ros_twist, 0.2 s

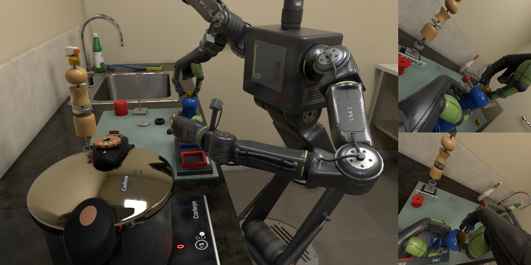R 392 2 198, 1 -3 -100, 70 -71 3, 25, tips 12 24 124, 24 64 125, 5 63 125, -10 43 56, -22 42 51. L 396 16 129, -51 -85 -8, -86 51 -1, 25, tips 15 -27 124, 20 -66 126, 5 -66 125, -13 -69 122, -28 -83 110. Base. Camera 747 791 487, -40 -80 -44, -89 45 0

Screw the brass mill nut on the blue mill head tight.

right_twist: {linear: {x: 0.001, y: 0.008, z: -0.001}, angular: {x: -0.03, y: 0.02, z: 1.26}}
right_gripper: {position: 0.032}
right_thumb: {thumb_x: 0.011, thumb_y: -0.008, thumb_z: 0.001}
right_index: {index_x: 0.000, index_y: 0.005, index_z: 0.001}
right_middle: {middle_x: 0.000, middle_y: 0.017, middle_z: 0.000}
right_ring: {ring_x: 0.000, ring_y: -0.006, ring_z: 0.021}
right_little: {little_x: -0.002, little_y: -0.006, little_z: 0.018}
left_twist: {linear: {x: 0.004, y: 0.005, z: -0.001}, angular: {x: 0.00, y: 0.00, z: 0.00}}
left_gripper: {position: 0.010}
left_thumb: {thumb_x: 0.000, thumb_y: 0.000, thumb_z: 0.000}
left_index: {index_x: 0.000, index_y: 0.000, index_z: 0.000}
left_middle: {middle_x: 0.000, middle_y: 0.000, middle_z: 0.000}
left_ring: {ring_x: 0.000, ring_y: 0.000, ring_z: 0.000}
left_little: {little_x: 0.000, little_y: 0.000, little_z: 0.000}
cmd_vel: {linear: {x: 0.000, y: 0.000}, angular: {z: 0.00}}
